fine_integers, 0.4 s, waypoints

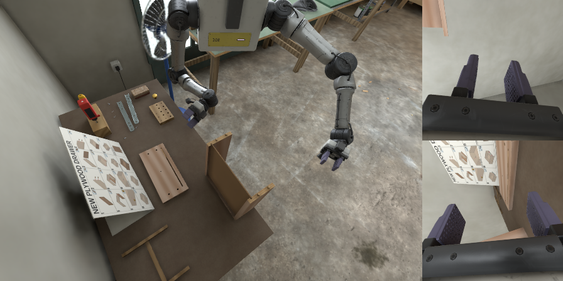R 373 -220 891, 66 -71 -25, -16 19 -97, 90. L 696 372 977, 76 -65 0, 65 76 0, 40. Base. Camera 1002 -194 1700, -53 9 -85, 8 100 5
37315,-22032,89081,-7893,20299,-15688,9014,69610,37207,97730,5560,14992,-5504,3992,0,0,0

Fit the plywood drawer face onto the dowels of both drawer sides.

44994,-27239,87579,-14075,21778,-17013,9013,69639,37186,97769,5564,14989,-5507,3992,5,-8,-7
